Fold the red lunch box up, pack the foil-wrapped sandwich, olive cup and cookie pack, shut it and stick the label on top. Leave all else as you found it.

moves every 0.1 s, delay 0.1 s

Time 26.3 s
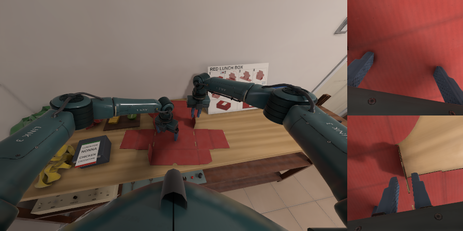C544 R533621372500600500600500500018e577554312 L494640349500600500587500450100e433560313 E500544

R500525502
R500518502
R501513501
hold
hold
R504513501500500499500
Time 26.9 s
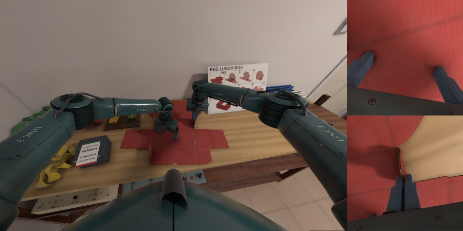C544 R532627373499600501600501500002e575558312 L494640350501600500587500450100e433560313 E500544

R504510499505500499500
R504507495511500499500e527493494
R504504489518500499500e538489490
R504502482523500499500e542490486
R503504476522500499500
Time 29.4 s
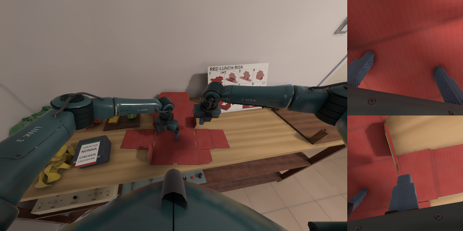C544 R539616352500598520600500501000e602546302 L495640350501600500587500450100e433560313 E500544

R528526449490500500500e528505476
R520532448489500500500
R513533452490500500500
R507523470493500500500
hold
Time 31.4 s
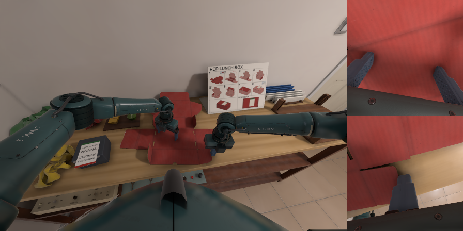C544 R549636323502600500600498500000e612555292 L494640350501600500587500450099e432559313 E500544

R481480503
R477483502
R475490502500500505500
R475498502500500507500
R475503502500500508500
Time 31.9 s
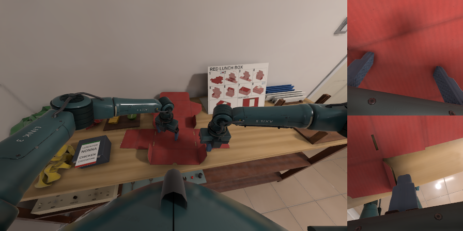C544 R541627323498600500600502500000e609551295 L494640350501600501587500450099e433560313 E500544

R474502502500500509500e493504505
R474505501500500508500e492504506
R474509501500500508500
R478515501500500507500
R482518501499500507500
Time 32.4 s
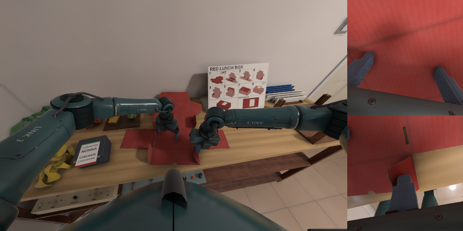C544 R527630323485599500599515500000e605554298 L494640350501600500587500450099e433559313 E500544

R488519501499500507500
R492517501500500506500
R497513502
hold
R504493502499500498500
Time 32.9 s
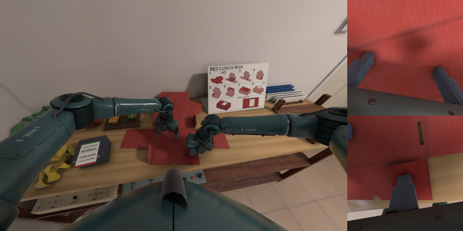C544 R522638323476597500597524500000e604561298 L494640350501600501587500450099e433559313 E500544

R509480502500500496500
R517471502500500493500
R521468501500499491500
R511472500499500491500
R496479497499503492500
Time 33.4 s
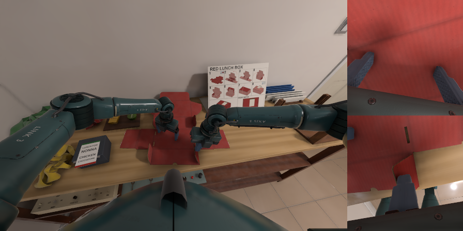C544 R529625323486599501599514501000e606554298 L494640350501600500587500450099e433559313 E500544

R489489491498517495500
R492498485498533497500e493498505
R494503482498542498500e495502503
R494505481497544498500e495505503
R494509482497544498500e492509504
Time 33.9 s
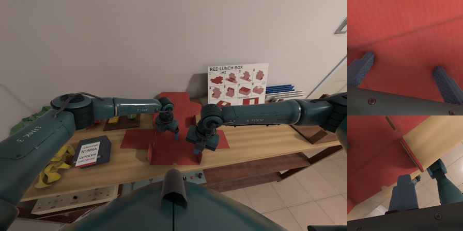C544 R525622316494600502589507455000e602551301 L494640350501600500587500450099e433560313 E500544

R495512484497544498500
R496514486497544498500
R496516488497544498500
R497518490497544498500
R498518492498541498500
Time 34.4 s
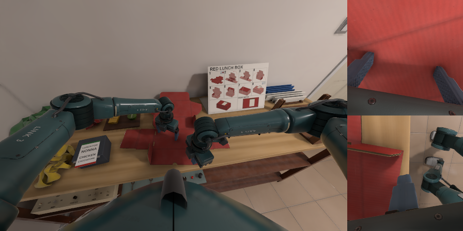C544 R523628308499600501531502405000e598557302 L494640350501600500587500450099e433559313 E500544

R499512496499527499500
hold
hold
R500501502499500500500
hold
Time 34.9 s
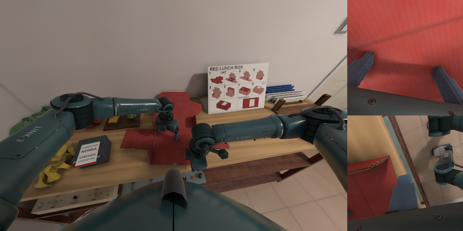C544 R522632306500600501500501400000e597562302 L494640350501600500587500450099e433560313 E500544

hold
R500501501
hold
R500500500
hold
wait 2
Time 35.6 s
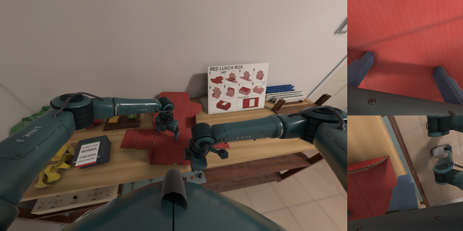C544 R522631305500600500500500400000e597562302 L494640350501600500587500450099e433559313 E500544

R499513503
R498523505
R499523505
R499515506
R500508507
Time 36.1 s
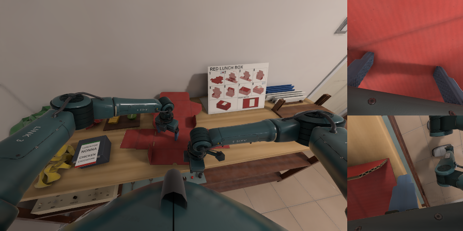C544 R522639307500600500500500400000e596566302 L494640350501600500587500450099e433559313 E500544

R500503508500501500500
R500501509
R500500509
R500498509
R500495509
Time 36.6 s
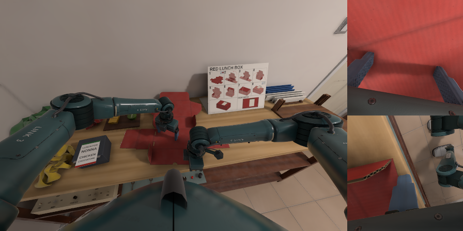C544 R522640309500600499500499400000e595566302 L494640350501600501587500450099e433560313 E500544

R499490508
R499486509e501488503
R499481511
R499479514
R499478518
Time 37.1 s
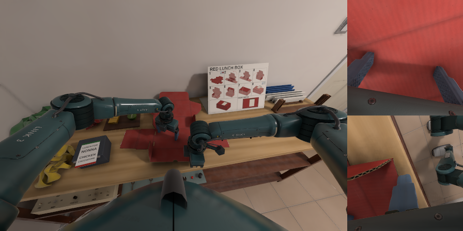C544 R522633310500600498500498400000e595563303 L494640350501600501587500451099e433560313 E500544

R498478521 L498516497
R499481524
R499485525
R499491525
R499495522503500500514
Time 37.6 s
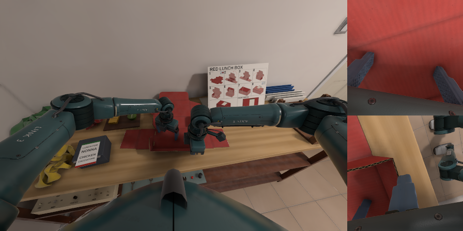C544 R522623318500600498500498400000e596557304 L494640350501600501587500451099e433560313 E500544

R499497509506500500500
R499497493509500501530
R499497482511500501500
R499496479512500501526
R500502487512500500500
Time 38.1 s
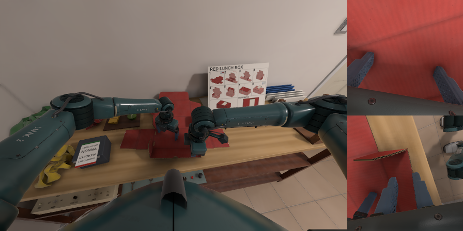C544 R522620316500599512500512401030e596555304 L494640350501600501587500451099e433560313 E500544

R500511498511500500500
R500519504507500500500
R500523505504500500500
R500520507
R500515509
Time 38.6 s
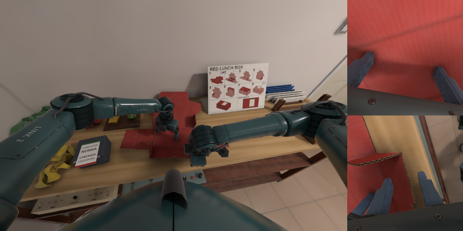C544 R522628315500597526500526403042e596559303 L494640350501600501587500451099e433560313 E500544

R500505513
R500498515499500500495
R499491516497499502500
R499490515494499503493
R500491517492499504500
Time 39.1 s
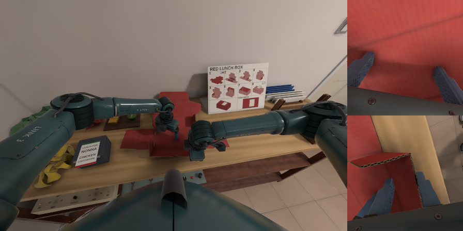C544 R522627320499597523500523403034e596559303 L494640350501600501587500451099e433560313 E500544

R501494518491500505493
R501498518490500505500
R501502518490500504475
R501505518490500504500
R501507516492500504500
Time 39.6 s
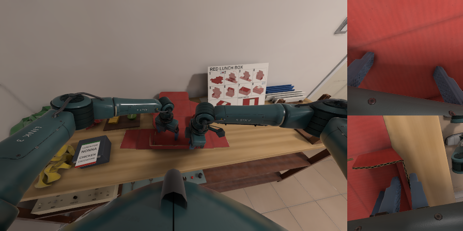C544 R522625328491599506500506400012e598557302 L494640350501600501587500451099e433560313 E500544

R500505511
hold
hold
L497501498
R501507500 L495485499
R501509500 L490462504
